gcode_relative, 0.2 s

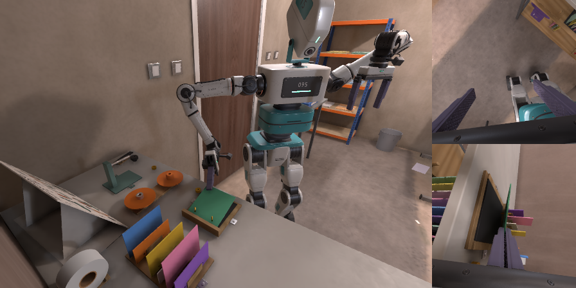R 374 -494 58, 94 -24 -24, 19 -20 96, 2. L 304 216 350, 0 0 -100, 0 -100 0, 128. Base. Camera 1025 -593 623, -87 17 -47, 19 98 0

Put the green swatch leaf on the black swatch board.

T1 G91 G1 X0.1 Y-0.3 Z-2.5 A0.0 B0.0 C0.0 S0.5
